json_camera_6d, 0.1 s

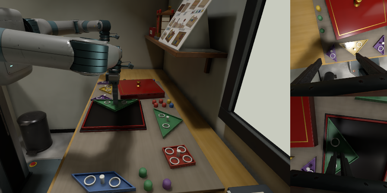R -162 25 906, -4 92 39, 8 40 -91, 13. L -280 -229 1186, -4 92 40, 12 40 -91, 128. Base. Camera 1247, 4 -92 -40
{"right": {"position": [-0.162, 0.025, 0.906], "rotation": [0.996, 0.002, 0.090, 0.082, 0.397, -0.914], "gripper": 0.013}, "left": {"position": [-0.280, -0.229, 1.186], "rotation": [0.992, -0.011, 0.125, 0.119, 0.403, -0.907], "gripper": 0.128}, "base": [0.000, 0.000, 0.000]}

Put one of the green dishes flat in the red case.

{"right": {"position": [-0.163, 0.031, 0.910], "rotation": [0.996, 0.001, 0.090, 0.082, 0.398, -0.914], "gripper": 0.009}, "left": {"position": [-0.280, -0.229, 1.186], "rotation": [0.992, -0.011, 0.125, 0.119, 0.403, -0.907], "gripper": 0.128}, "base": [0.000, 0.000, 0.000]}
